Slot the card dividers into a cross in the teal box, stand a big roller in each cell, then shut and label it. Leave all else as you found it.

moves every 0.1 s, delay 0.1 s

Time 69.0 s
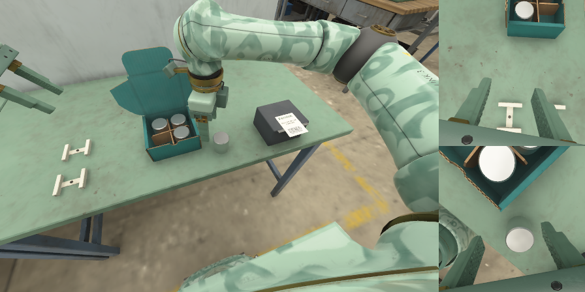C554 R497579326499600500515500599072e569535329 L406559329548587516518508402052e377526250 E480554

R513501497500495499500
R504500499500498499500
hold
hold
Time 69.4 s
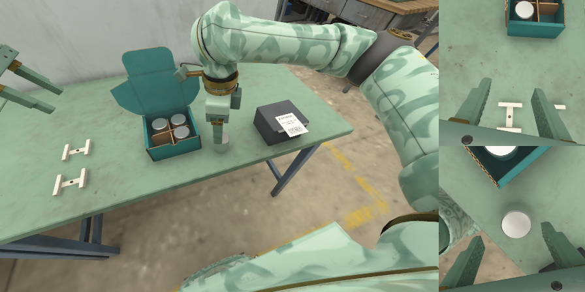C554 R501579326500600500510500599072e572535329 L406559329548587516518508402052e377526250 E480554

R502507501500500500492
R504515502500500500490e503515499
R504519503e504518498
R503519502e503516498
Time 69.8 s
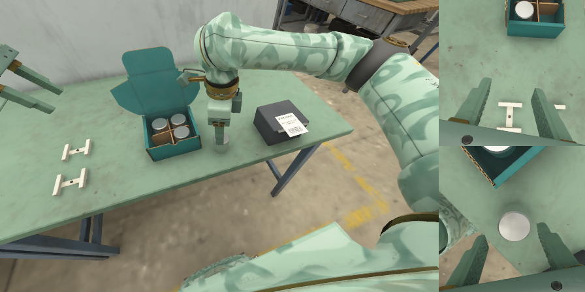C554 R502584327500600500510500599062e573540328 L406559329547587516518508402052e377526250 E480554

R502516501e502513498
R501513500
R501507500
hold
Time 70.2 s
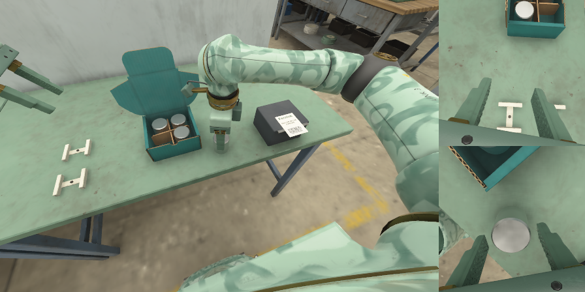C554 R502590327500600500510500599062e574544328 L406559329547587516518508402052e377526250 E480554

hold
R500499499500500500460
R500499499500500500460
R500500500500500500460
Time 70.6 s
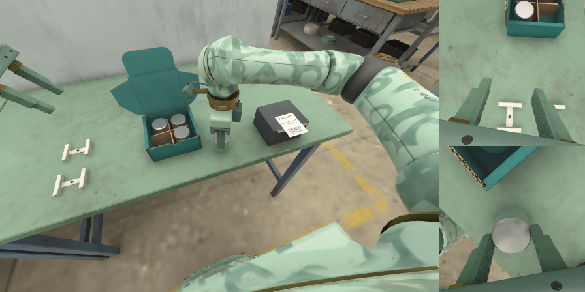C554 R502590327500600500510500599047e574544328 L406559329547587516518508402052e377526250 E480554

R500500500500500500490
R500500500500500500490
R500500500500500500490
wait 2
R500492500
R500483499
R498473494500501500500
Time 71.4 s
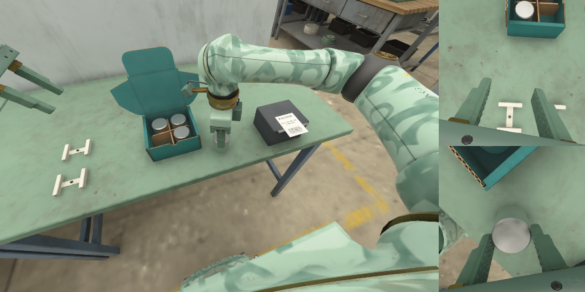C554 R502588327500600499510501599047e574542328 L406559329548587516518508402052e377526250 E480554

R495466487500503500500
R488465478501505501500
R481468472501507501500
R473475477500508500500
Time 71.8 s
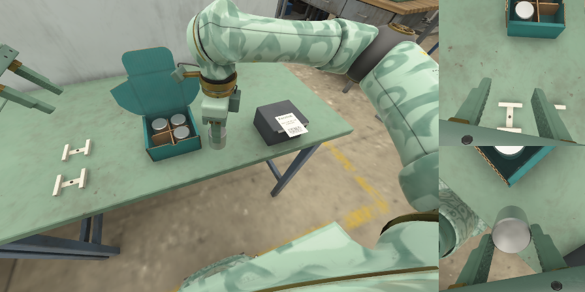C554 R496574317500600500519500598047e568530329 L406559329547587516518508402052e377526250 E480554

R466481486500510500500e463483501
R459485492500511500500
R456486495500512501500
R458489500500511501500
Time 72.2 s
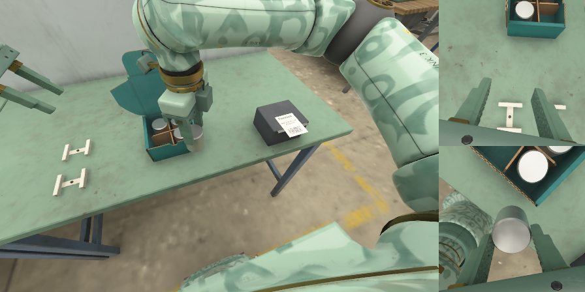C554 R481569315501600500533500594047e551523329 L406559329547587516518508402052e378526250 E480554

R463494506500509500500
R465500514500508500500
R467504520501507501500
R474505519501505501500
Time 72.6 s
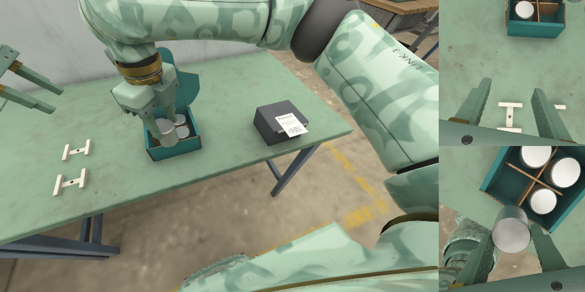C554 R465569320501600499544500590047e536523326 L406559329547587516518508402052e378526250 E480554

R484503513501503500500
R493500507
hold
R500498500500500501500
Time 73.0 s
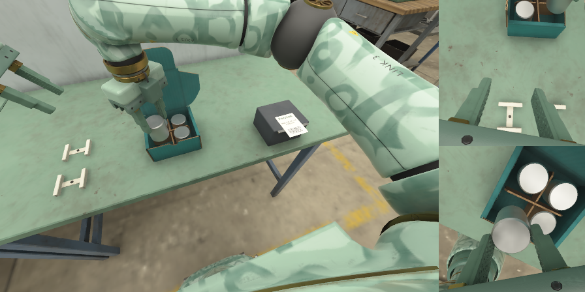C554 R461571324501600500547500588047e532524325 L406559329547587516518508402052e378526250 E480554

hold
R501497499
hold
R500498499
R498503502
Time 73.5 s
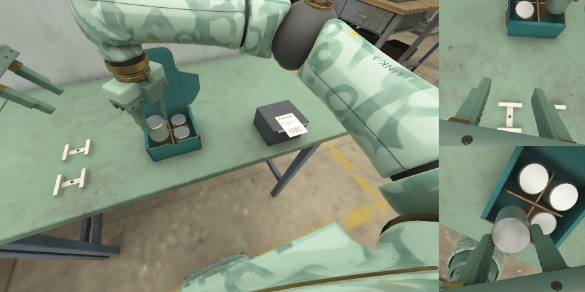C554 R460571324500600500547500588047e532524325 L406559329548587516518508402052e377526250 E480554

R497509504e496513500
R498517503e497518501
R499523502e500518501
R502523503
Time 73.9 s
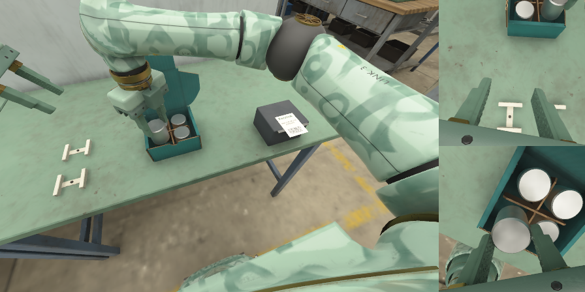C554 R459579326500600500547500588047e531531325 L406559329548587516518508402052e378526250 E480554

R503518504
R502514503
R501511501
R501509499
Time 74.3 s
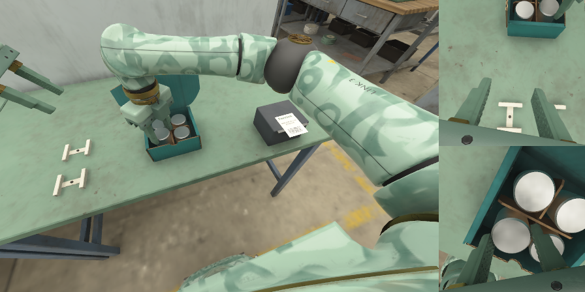C554 R460588327500600500547500588047e532537325 L406559329548587516518508402052e378526250 E480554

R501507499
R501502499
R501502499500500500510
R501502499499500500505
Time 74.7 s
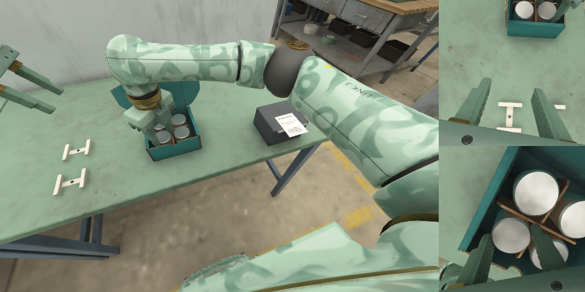C554 R460589327500600500547500588051e532538325 L406559329548587516518508402052e377526250 E480554

R501502500
hold
R500502499500500500500
hold
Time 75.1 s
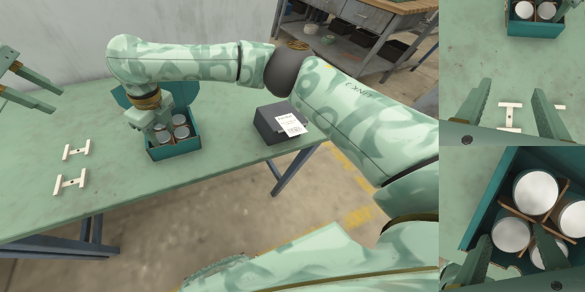C554 R460589327500600500547500588052e532538326 L406559329548587516518508402052e377526250 E480554

hold
hold
R500494500 L504499506500500500460
R501486500 L509500513500500500460
R503478500 L517500521500500500462
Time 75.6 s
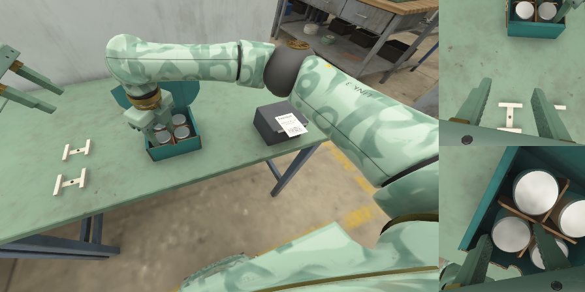C554 R460587327500600500547500588052e532536326 L407559332548587516518508402012e379526253 E480554

R507475501500499501473 L523500529
R520477505500496503500 L527500535e528495532
R535482509500492505500 L529501537e534498536
R546486512500490506500 L526500532e533503531
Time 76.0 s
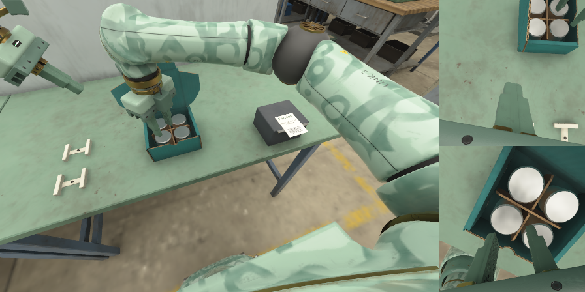C554 R469577329496600500541501591025e542532328 L418560346548586515518508402000e391525267 E480554

R552488514501488508500 L522501523
R553489516501486509500 L517502511
R553487520501485509500 L515502501
R547484525501482511500e554517491 L515503495
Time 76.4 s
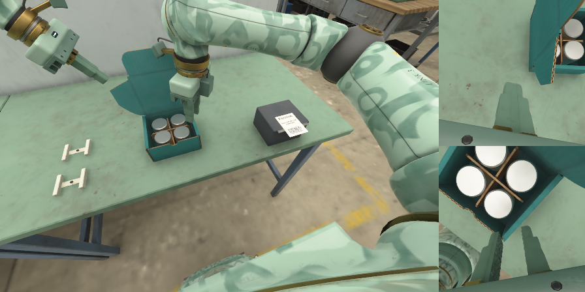C554 R488572335484599500525504597025e570536329 L425560353548587516518508402000e398526273 E480554

R538482530501479513500 L513503493
R520482535502477514500 L508502495
R500482537502477514500
R483483535502480513500
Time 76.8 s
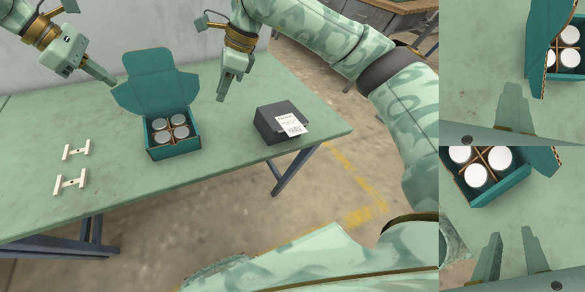C554 R500565349466594494492503600025e579542327 L430562351547587516518508402000e396527271 E480554

R474486530502483511500
R476490522501487508500
R483493513501492505500
R491496506501497503500
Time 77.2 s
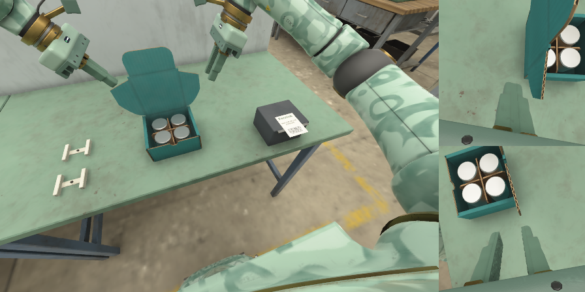C554 R491559361455588486469499595025e567542329 L430562351547587516518508402000e396527271 E480554

hold
hold
hold
R496504498
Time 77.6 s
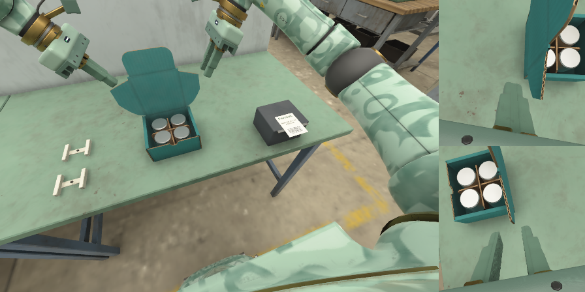C554 R490558362454588486467498595025e566542329 L430562351548587516518508402000e396527271 E480554

R492510496
R490515496
R490517496
R491517496
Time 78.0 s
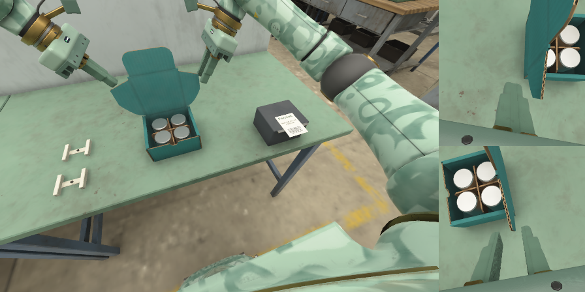C554 R486564361454588486468498595025e564546329 L430562351548587516518508402000e396527271 E480554

R493514497
R496507498 L502501497
R499501499500500500475 L504502494
L504503492
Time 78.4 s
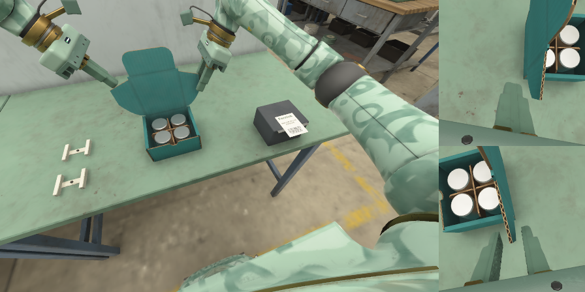C554 R484568360454588486468498595002e563548329 L431563349547587516518508402000e395528271 E480554

R500499499 L504503491
L504503491
L503503493
L502502496
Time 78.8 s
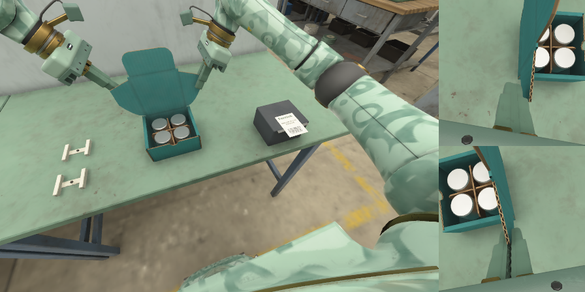C554 R484568360454588486468498595002e563549329 L432564347547587516518508402000e392529268 E480554

L501500498
hold
hold
R501500494501512501500 L501499492
R503500488503526502500 L503500485
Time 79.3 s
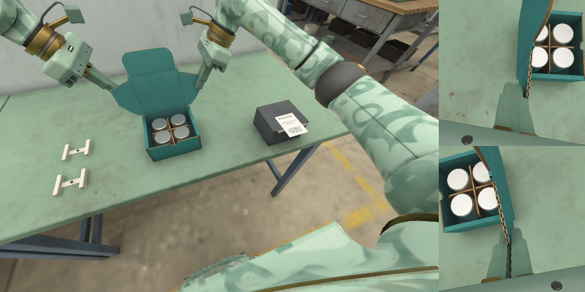C554 R484569359452587494480496598002e566549328 L433565344547587516518508402000e391529267 E480554

R502500484504533503500e528511494 L505500482
R501500483503535503500e522508494 L506500483
R498501483503537504500 L508501482500501500500
R496501482504539505500 L511502481
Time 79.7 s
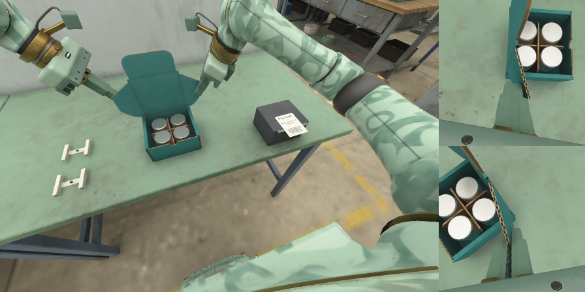C554 R484569352450584521526491596003e576553325 L435565338547587516518509402000e386530262 E480554

R494502483504538506500 L514503483
R492502485504536508500 L515504486
R491503486505536509500 L516504488
R490504487506534509500e467501505 L516505490
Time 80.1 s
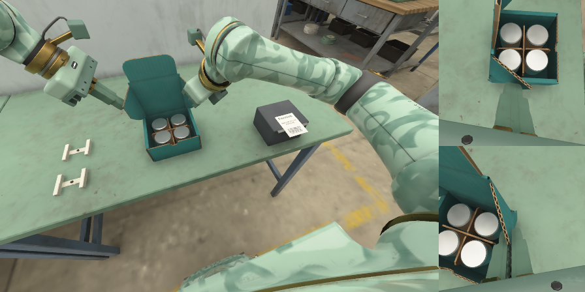C554 R481572344464575555579493561002e571551327 L442567332547587516518509402000e384530259 E480554

R490504489506531510500 L515505492
R492504491507527510500 L513506493
R495505493509518509500 L510507493
R498507494512509507500 L507508492
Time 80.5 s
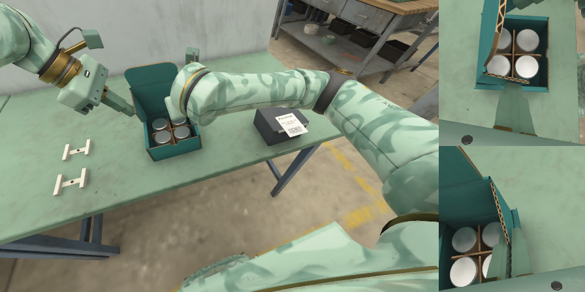C554 R479574341474565572594500533002e558553328 L447570329547587516517508402000e384532259 E480554

R501509494515504506500 L506509492
R502511494515502506500 L504511492
R503512494515501505500 L503512492e496503495
R503511495513500504500 L502510493
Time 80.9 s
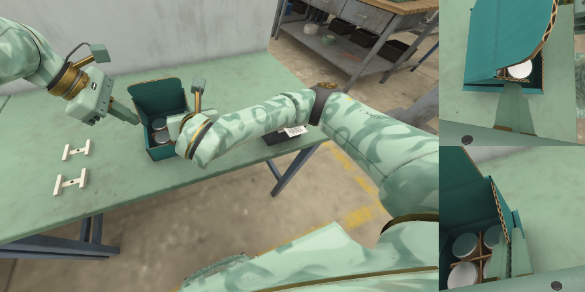C554 R479578339471542586595503530002e558560326 L448575325547587516517508402000e382534257 E480554

R502507497507500502500 L498499495
L492488496500499501540
L490476498500498505540
L490467500500496510540
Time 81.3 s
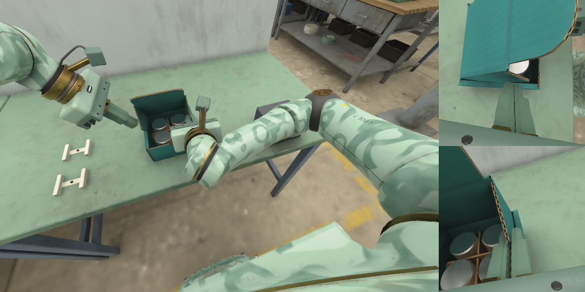C554 R479579338470535589595503531002e558562325 L445570324545588516519509402030e381530256 E480554

L494465503499495514524
L498465506498494516500
L500466507498493516500
L500466506499493516500
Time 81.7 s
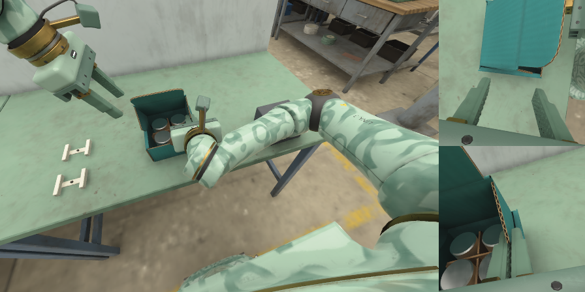C554 R479579338470535589595503531002e558562325 L443554327519597518526512404054e387515260 E480554

L502466507499493517500
L506468508499493517500
L517475510499495513500
L527484511499497508500
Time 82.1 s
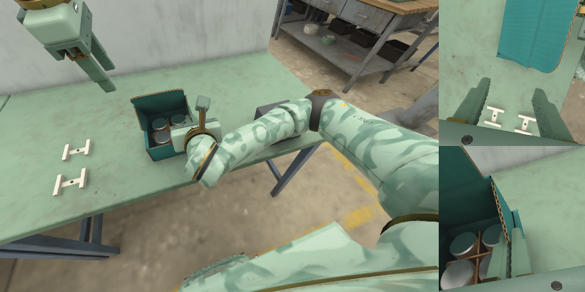C554 R479579338470535589595503531002e558562325 L446543330498599517531516406054e402499266 E480554

L527493510
L521498507
L511500503501500500500
hold
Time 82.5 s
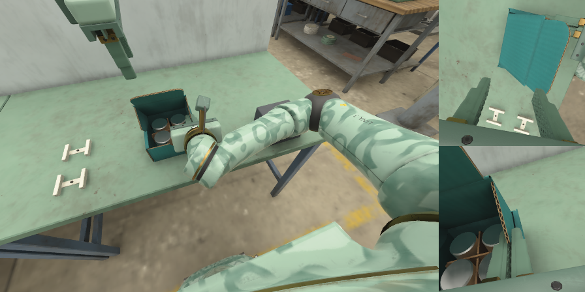C554 R479579338470535589595503531002e558562325 L455541334495599516532517407054e411497271 E480554

hold
L500499499500500500500
Re498498501
Re496488504
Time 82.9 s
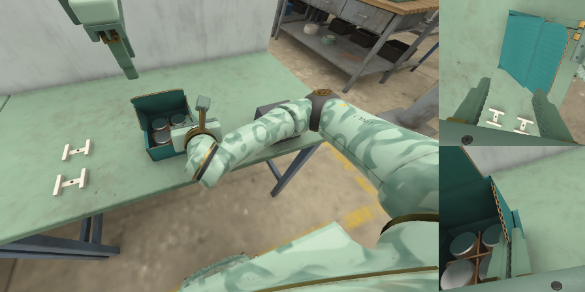C554 R479579338470535589595503531002e558561325 L455541333495599516532517407054e411497271 E480554

Re494478507
R500500499e492473508
Re492472507
R501500499500500500500e494481504
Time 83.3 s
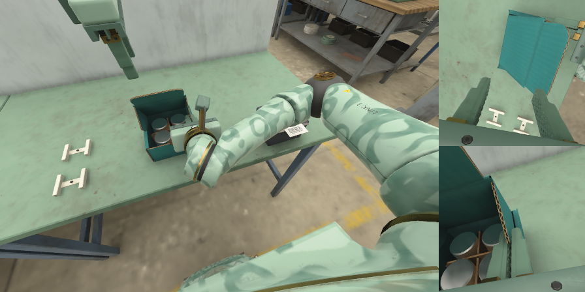C554 R479579338471536589595503530002e555551328 L455541333495599516532517407054e411497271 E480554

R501500499e498493501
hold
hold
hold
R501500499501501500500 L503507500
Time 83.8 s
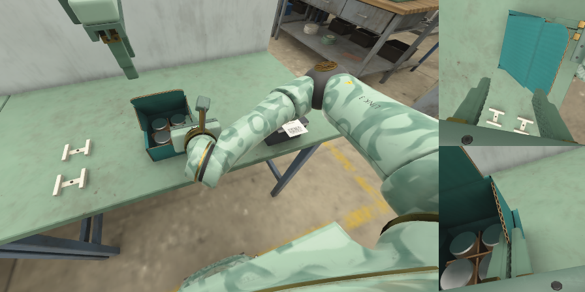C554 R479579338470536589595503531002e554549329 L455541333495599516532517407054e411497271 E480554

R501501498502501500500e501511498 L506515501
R501502498502500501500e503514497 L510523502500499500500
R501502498502500501500e502514497 L511526502
L509523499
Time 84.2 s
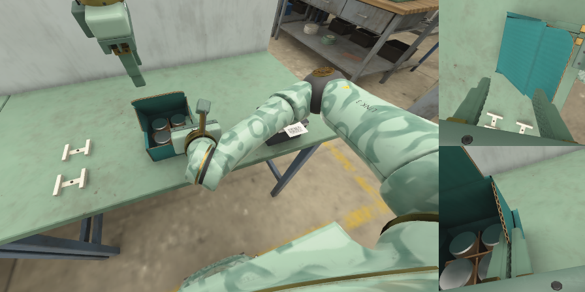C554 R479580338470532590595503531002e555553328 L458549334494599516533517407054e412501274 E480554

L505518496
L504510492
L504507489e498497498
L504507489
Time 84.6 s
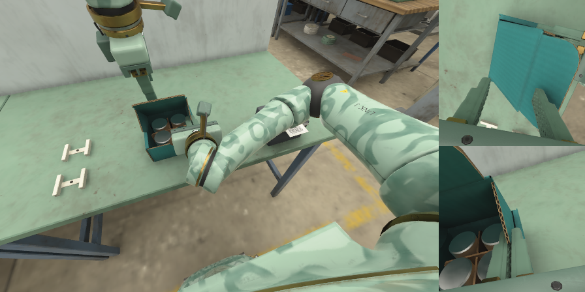C554 R479581338470532590595503531002e555554327 L460556332494598517533518407053e411503274 E480554

L504509489
L504512491
L504514492
L504516492
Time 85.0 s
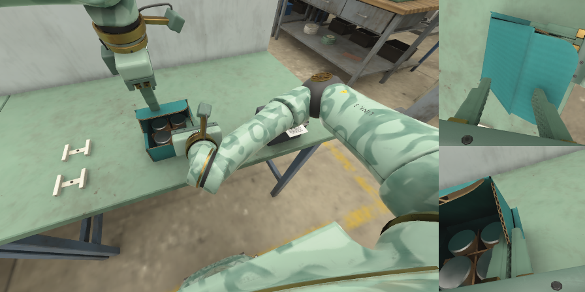C554 R479581338470532590595503531002e555554327 L461561329494598517532518407053e410504274 E480554

L503516492
L501515496
L499515501
L498513504
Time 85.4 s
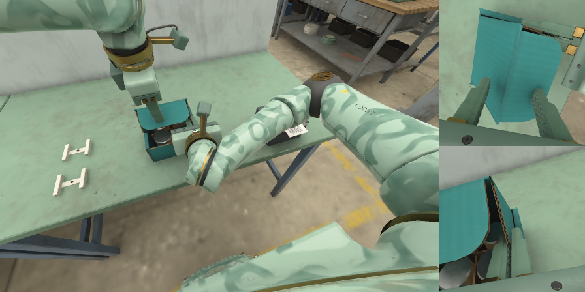C554 R479581338470533590595503531002e555554328 L462566328495599516533517407054e409507275 E480554

R501498499501501500512 L498512505
L498510506
R500500498501500500500 L498507506
R501500495e501510498 L498504504
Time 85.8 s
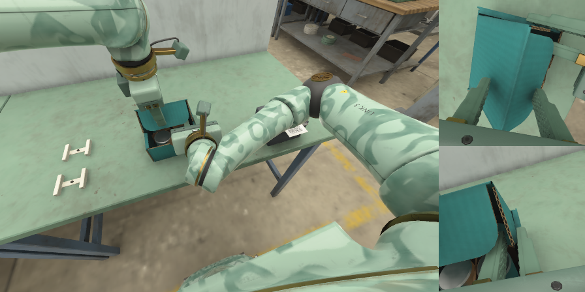C554 R479580338471532590595503530014e555554328 L461571330495599516533517407054e409510276 E480554

R504501489e503519495
R506501483e503529490
R507500479e503536486
R508500482e504536484
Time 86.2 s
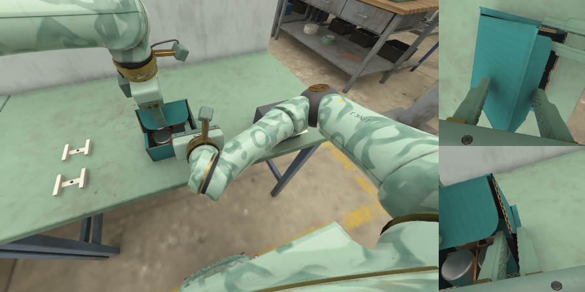C554 R481580332470532590595503531014e556566323 L461572331495599516533517407054e409511276 E480554

R510500487e508530485 L500500500
R519498496e520517490 L500502499
R529497505499500499512e533505495 L501505498
R528497510496497494500e537491501 L501505498
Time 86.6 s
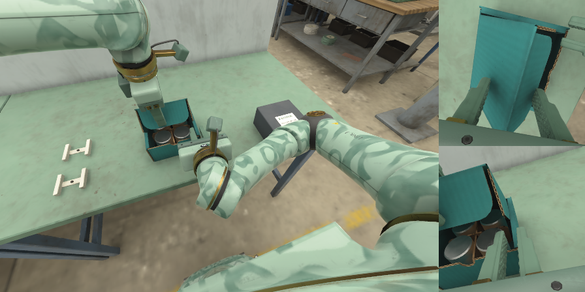C554 R488580328470532590595503531015e565573319 L461572331495599516533517407054e409511276 E480554

R521498512492493487500e533477507 L501504498
R513497513489488480500 L501505498
R508496513488483475500 L501506498
R506494514494479473500 L501505498
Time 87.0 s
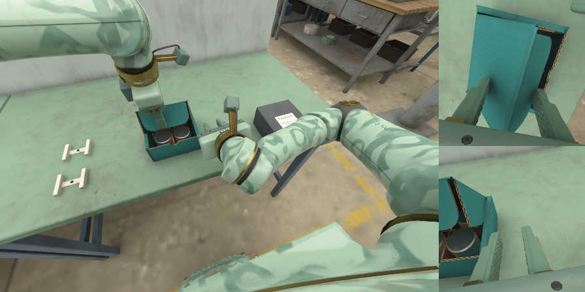C554 R496579334468553578586482547026e577559324 L461574330494598517533518407055e408512276 E480554

R506493517502476474500 L501505498
R506491519507475476500 L501505498
R506490520511473478500 L501506498
R505490519512472478500 L501506498
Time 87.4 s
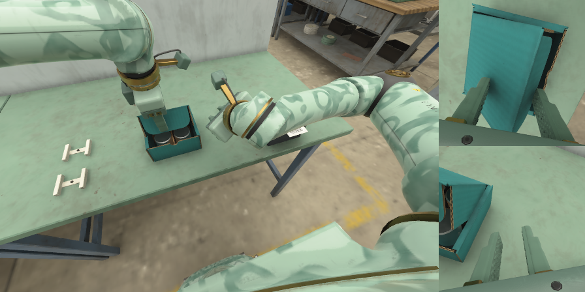C554 R498576341463560571557454568026e589547323 L461575329494598517533518407055e408512276 E480554

R506491519513472479500 L501506498
R505490519516474480500 L501505498
R505490519520475483500 L501505498
R504489518525478488500 L501505498
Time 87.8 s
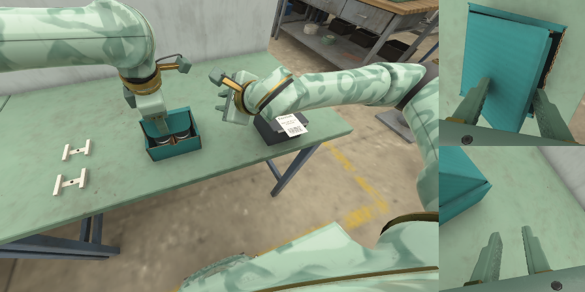C554 R500572349454557568511428568026e599542318 L462577329494598517532518407055e408513277 E480554

R504489517528482494500 L500505498
R502490513524486498500 L500504499
R501493508518490499500
R501497503510495500500
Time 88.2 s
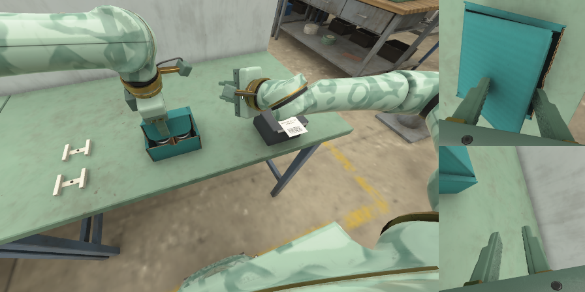C554 R502567356441536572490408538026e606544313 L462578328494598517533518407055e408514277 E480554

hold
hold
hold
L500503499499499500500
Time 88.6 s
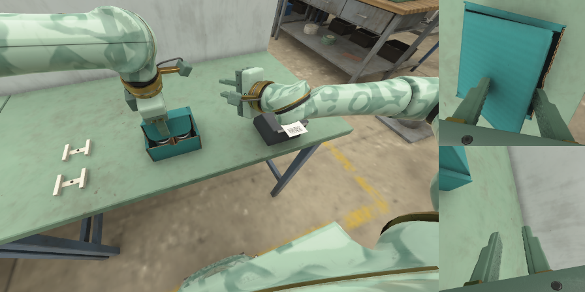C554 R502567356439532572489406533026e607545312 L462578328494598517533518407055e408514277 E480554

L501504498
L501506498500499500500
L501507497
L501507497
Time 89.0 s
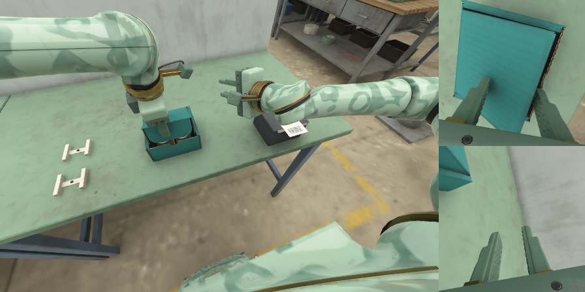C554 R502567356439532572489406533026e607545312 L462580327494598517534518408055e408514277 E480554

L501507497
L501508497499500500503
L502508496499500499513
L502508494
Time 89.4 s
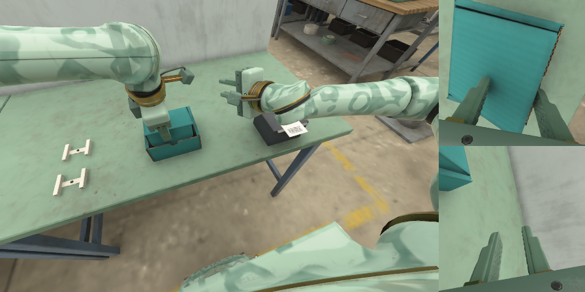C554 R502567356439532572489406533026e607545312 L463583326494598517534518408068e408515277 E480554

L503507493499500500506
L503508492
R500499500 L503509494
L502509496
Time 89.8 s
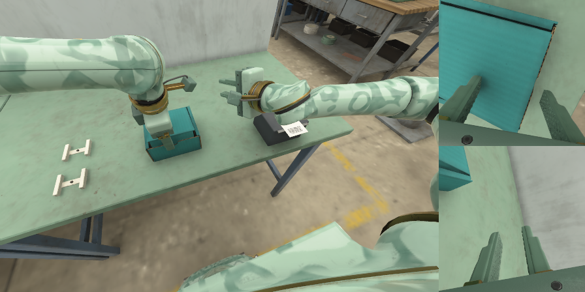C554 R502567356439532572489406533026e607545312 L464586324494598516534518407075e408517277 E480554

L501509497
L500508498
L500508498
L500506499
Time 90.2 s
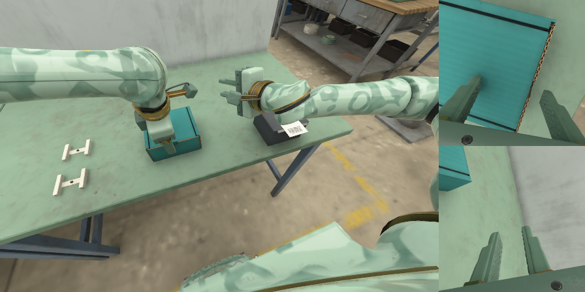C554 R502567356439532572489406533026e607545312 L464589323494598516534518407075e407518278 E480554

L500506499
hold
L500504499
L500497499
